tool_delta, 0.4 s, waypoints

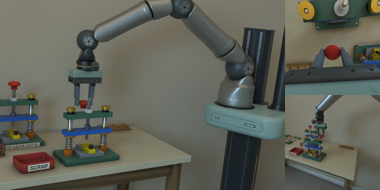R -184 331 1458, 0 100 -1, -84 0 -54, 41. Base. Camera 1304, 2 19 98, 100 -9 0

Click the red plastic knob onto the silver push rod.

R555515430500500500490
